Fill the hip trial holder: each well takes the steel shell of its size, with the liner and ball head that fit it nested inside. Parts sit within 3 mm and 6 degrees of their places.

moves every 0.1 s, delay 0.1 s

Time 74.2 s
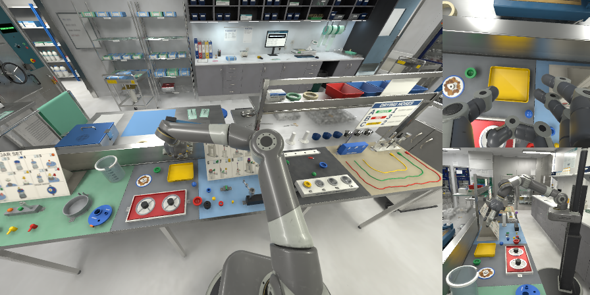C542 R439652406491590543599502517064t500455676i530554678m500543679r470475619e538581342

R450516507502493501500
R453524507502494501500
R457529507502494501500
R460535506502493501500
R463538506502493500500
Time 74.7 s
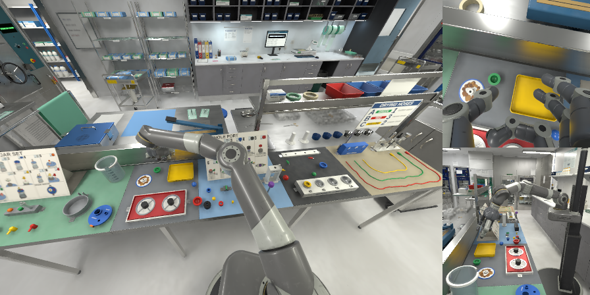C542 R412662410486589543596501529064t500455676i530554678m500543679r470475619e512594339

R468537506502493500500
R471533505502494501500
R477527504502496501500
R483520504502498501500
R491511503
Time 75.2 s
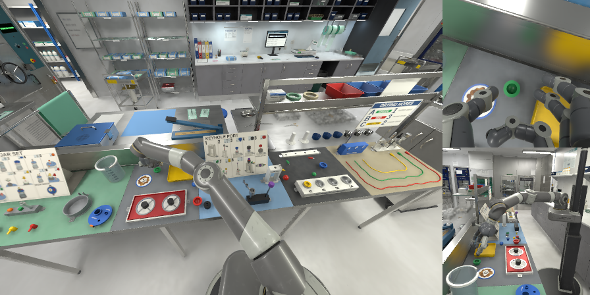C543 R395680412482589542592500540064t500455676i530554678m500543679r470475619e491611331

hold
hold
hold
R500511500
R501521501
